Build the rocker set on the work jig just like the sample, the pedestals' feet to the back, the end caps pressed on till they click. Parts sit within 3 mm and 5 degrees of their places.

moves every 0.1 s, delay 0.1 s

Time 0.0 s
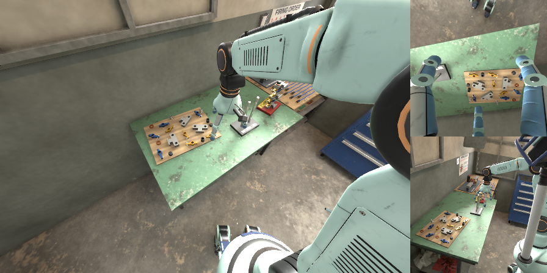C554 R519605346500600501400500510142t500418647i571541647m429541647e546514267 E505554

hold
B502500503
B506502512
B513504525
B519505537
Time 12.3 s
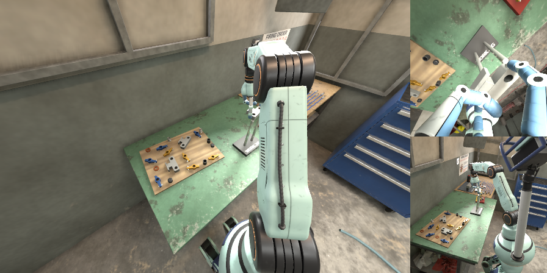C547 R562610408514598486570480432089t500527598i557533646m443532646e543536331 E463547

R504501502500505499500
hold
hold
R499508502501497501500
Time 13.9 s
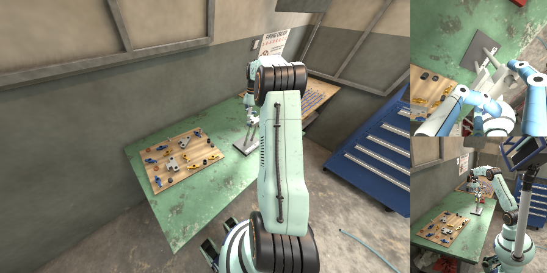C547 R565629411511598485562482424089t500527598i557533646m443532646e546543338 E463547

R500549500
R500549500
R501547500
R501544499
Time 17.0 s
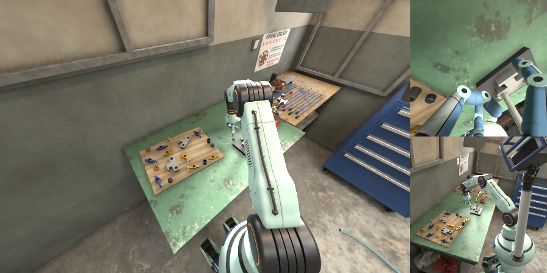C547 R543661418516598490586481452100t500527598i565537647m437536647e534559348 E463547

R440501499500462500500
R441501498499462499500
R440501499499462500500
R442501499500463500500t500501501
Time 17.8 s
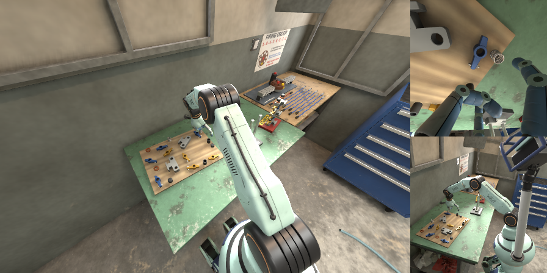C547 R491662418519598510579479558100t500527598i565537647m437536647e509559341 E463547

R486501500500491501500t500500501
R496500500t500499498
Rt500499498
R501500500500500500500t500499498
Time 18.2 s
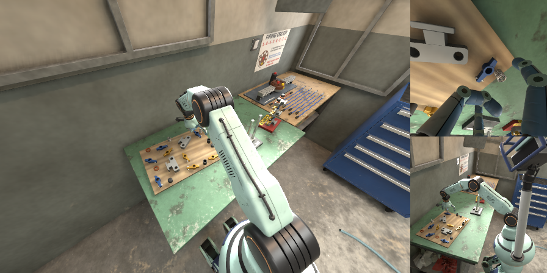C547 R483662418516598513568479570101t500527599i565537647m437536647e506560340 E463547

Ri495497500m505497500
R500500500m512493502
Ri495497500m512493502
Ri496497500m511493501
Rt500500501i497498500m508495500
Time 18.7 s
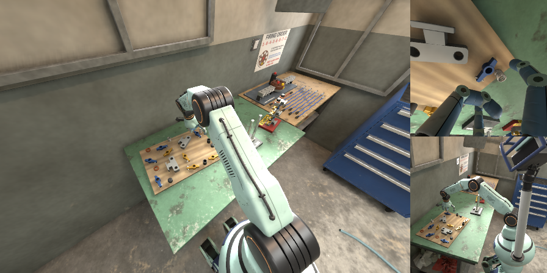C547 R484662418516598513568479570089t500526597i560535647m446531648e506559340 E463547

Rm506496499
Rt500501501m505497499
Rt500501501m505497498
Rt500501502
Rt500501502
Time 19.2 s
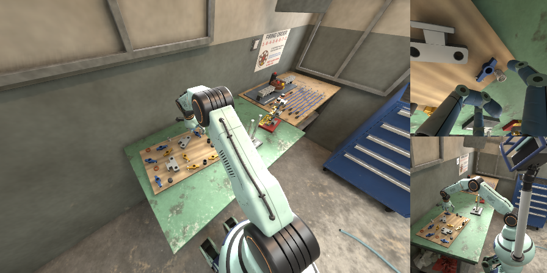C547 R484662418516598513568479570079t500527598i557533647m457525647e506559340 E463547

Rt500501502
Rt500501502
Rt500500502
R500502500t500500502
R499511500
R499520500
R499523500
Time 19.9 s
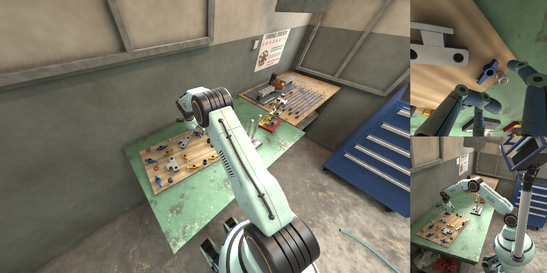C546 R483666418516598513568479570079t500528602i557533647m458524646e506561341 E463547

R500520500500499501500
R500511500
hold
hold
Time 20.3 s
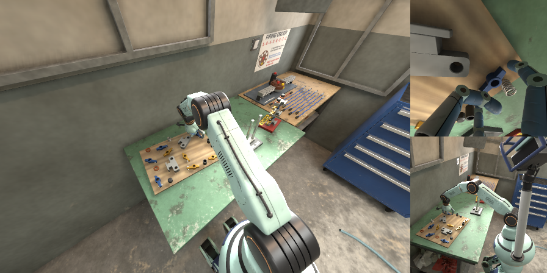C547 R483672418516598513567480571079t500528603i557533647m458524646e505565342 E463547

R500500500
Ri492496500m509495500
Ri486492501m509495501
hold
Ri489493500m508495501
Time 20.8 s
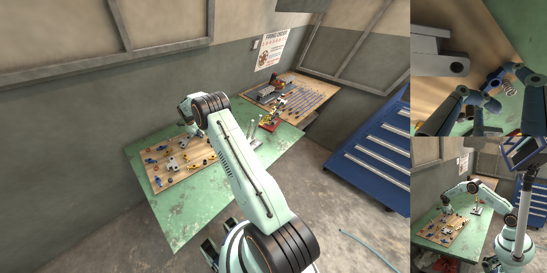C547 R483672418515598513567480571068t500528603i549528647m464520647e505565342 E463547

Rt500500499i486493499m509496500
Rm510496500
Ri487495500m510498499
Rt500500501i488497500m511499499
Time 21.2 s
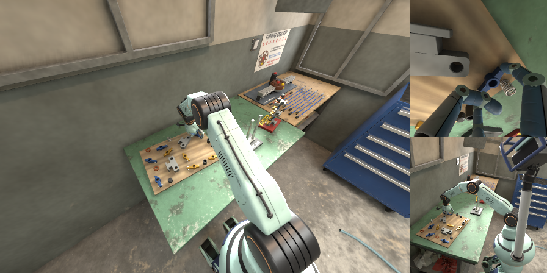C547 R483672418515598514567479571065t500528602i547525647m464518648e505565342 E463547

hold
hold
R500488500
R502474499500502500500
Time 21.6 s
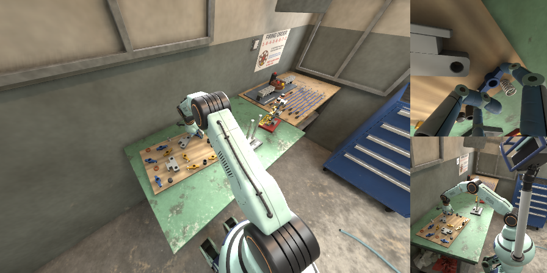C547 R483672417516598513567480571065t500528603i547525647m464518649e505565342 E463547

R512463497500508500500
R524459494500514500500
R535458492500521500500
R542459490500525499500
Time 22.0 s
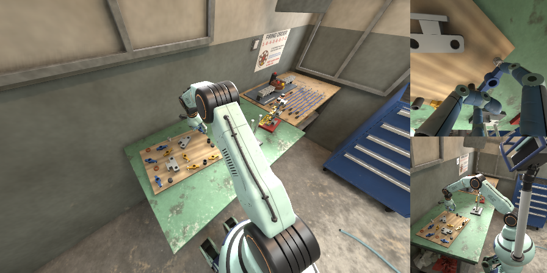C547 R490656416517598512578480560065t500528603i547525647m464518649e509555338 E463547

R545460490500527499500
R546461490499527500500
R547463489499528500500
R548464489499528499500
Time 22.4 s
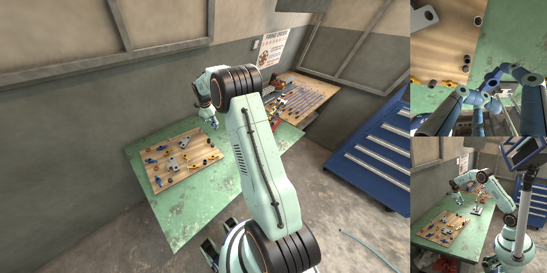C547 R510638411520598504595480524065t500528603i547525647m464518649e518542333 E463547

R548466489499529499500
R550467489500530499500
R551469489499530499500
R552471489499531500500
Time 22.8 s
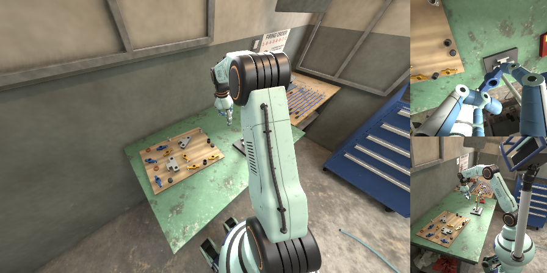C547 R535622405519598493595480475065t500528603i547525647m464518649e531533327 E463547

R551473489499530500500
R548475489499528499500
R538481492500522499500
R526488494500516499500
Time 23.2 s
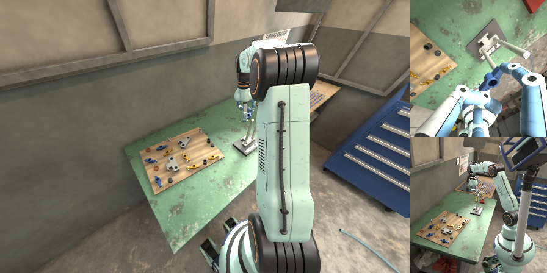C547 R553612401515598487579480442065t500528603i547525647m464518649e538530325 E463547

R513494497499508499500
hold
R500500500
hold
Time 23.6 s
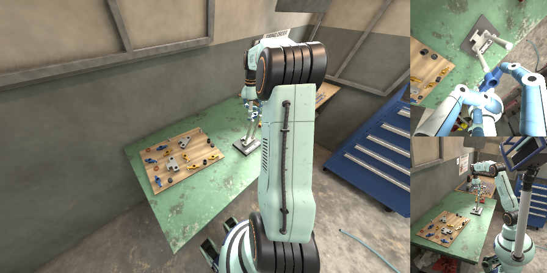C547 R558610399514598485573480434065t500528603i547525647m464518649e541530325 E463547

R500501500500501500500
R500509502499504501500
R501516503498507501500
R501517502499505501500
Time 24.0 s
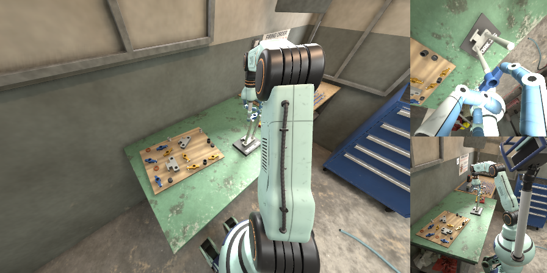C546 R558613400512598483570479432065t500528603i547525647m464518649e541531326 E463547

R500513500
R500506499
R500502500
hold
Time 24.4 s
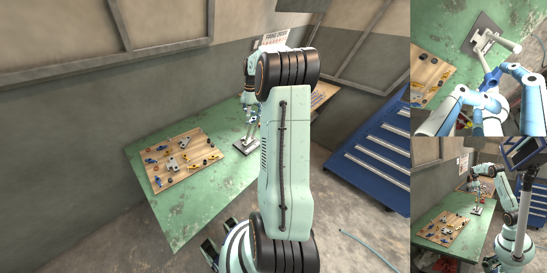C547 R559617400511598482568480430065t500528603i547524647m464518649e542533328 E463547

hold
R499510501495500495500
R499522501489500491500
R499532502486500489500
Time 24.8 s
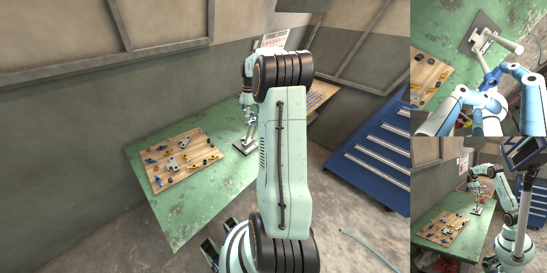C546 R558621400515596477567473431065t500528603i547524647m464518649e541534330 E463547

R499538502486499488500
R500544501491499492500
R500548500
R500548500
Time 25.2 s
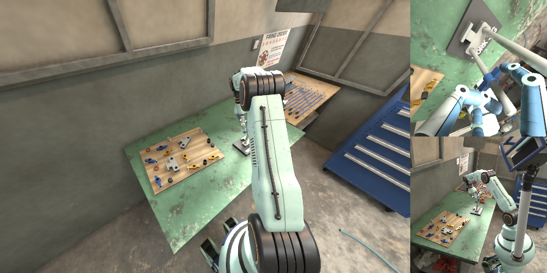C547 R559638400528588462562453437065t500528603i546524647m463518649e539549342 E463547

R501547500
R501545500500500500500t500500499
R500541500
R500529500
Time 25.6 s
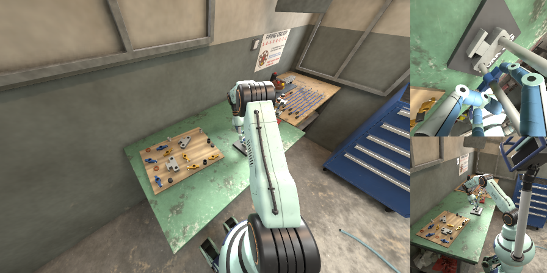C547 R559659400528588462562453437065t500528602i546524647m463518649e538559348 E463547

R500517500
R500508500
hold
hold
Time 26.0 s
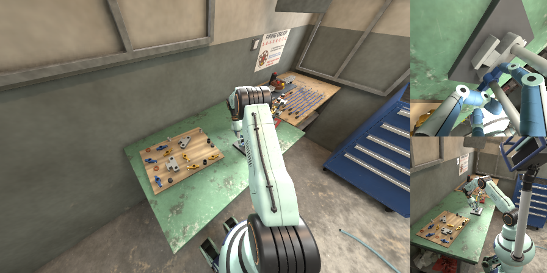C547 R559666400528588462562453437065t500528602i546524647m463518649e538564351 E463547

Rt500500501i508505500m492504500
Ri512507499m488507500
Ri513508498m487508500
Ri508504499m492505500
